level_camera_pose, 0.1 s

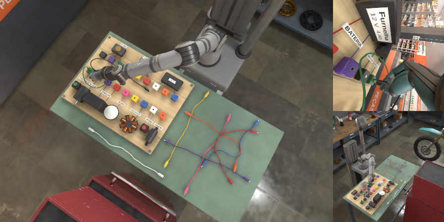R -356 1076 469, -35 66 66, -88 0 -47, 2, tips 14 28 104, 15 48 106, 6 38 53. Base. Camera 1159, 0 97 24, 100 0 0
R411769367465566566412500453002t500500500i500500500m500500500 B500500500

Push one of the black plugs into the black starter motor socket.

R411772367465567566412500453000t502508498i500491497
